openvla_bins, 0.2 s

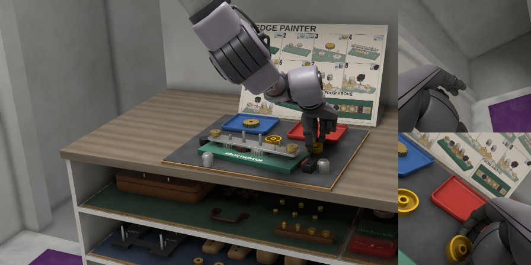R 295 30 1457, 6 93 36, 48 -34 80, 37, tips 15 21 124, 23 72 125, 5 73 125, -12 43 56, -28 40 51. L -691 -213 1708, 7 93 36, -11 36 -92, 96, tips 15 12 123, 26 -105 124, 5 -106 125, -16 -106 122, -40 -102 103. Base. Camera 599, -7 -93 -36

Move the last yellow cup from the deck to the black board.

128 129 128 128 128 128 60 128 128 128 128 128 128 128 128 128 128 128 128 128 128 128 128 128 128 128 128 128 255 128 128 128 128 128 128 128 128 128 128 128 128 128 128 128 128 128 128
